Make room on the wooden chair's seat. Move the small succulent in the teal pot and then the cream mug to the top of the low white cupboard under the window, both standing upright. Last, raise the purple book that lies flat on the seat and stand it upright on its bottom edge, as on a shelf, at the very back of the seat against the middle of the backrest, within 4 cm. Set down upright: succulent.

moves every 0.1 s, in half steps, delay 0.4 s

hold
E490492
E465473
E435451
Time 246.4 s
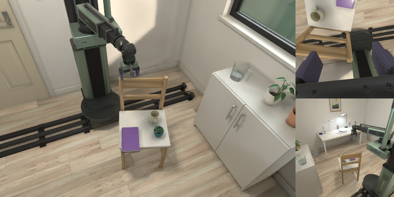C547 R485709491500600500408500460094e470660511

E415436
E416437
E439454
hold
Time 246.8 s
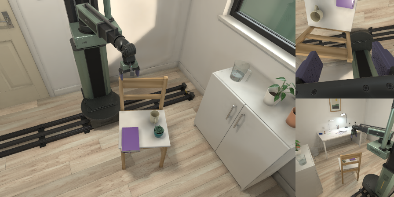C547 R485709491500600500408500460094e470660511

hold
hold
hold
hold
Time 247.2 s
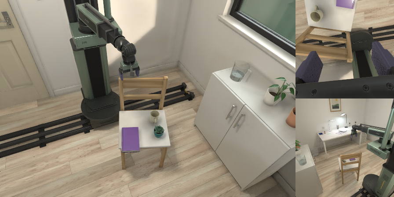C547 R485709491500600500408500460094e470660511

hold
R465500472497512503500
R430500444493526508500
R418500436493532510500
R420498436491532510500
R418498436491532510500
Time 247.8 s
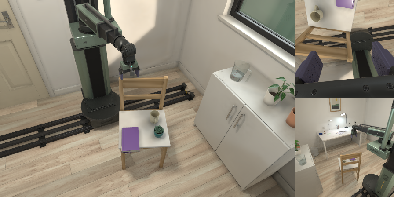C547 R485709491500600500408500460094e470660511

R418498436491532510500
R417496438491532510500
R417496438491532510500
R415496437489532509500
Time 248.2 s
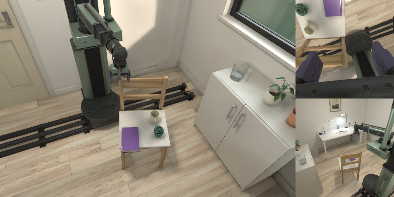C547 R470709480494600496403494478094e459660502

R417496438489532509500
R417496438489532509500
R417496438489532509500
R416496440487530506500
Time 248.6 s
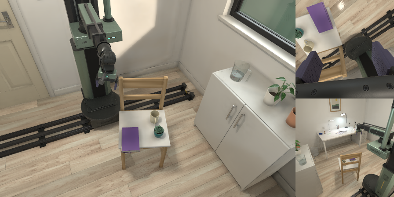C547 R450708464486599492401486505094e448660492

R414494439487530506500
R414494441487530506500
R414494441487530506500
R414492441487530506500
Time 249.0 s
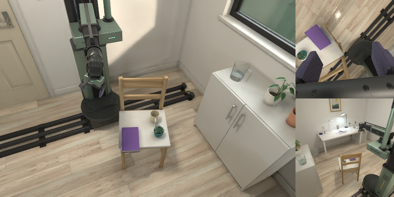C547 R432707451478597488406482530094e437660480

R414492441487530506500
R416494442487530506500
R416494442487528506500
R414494441487528506500
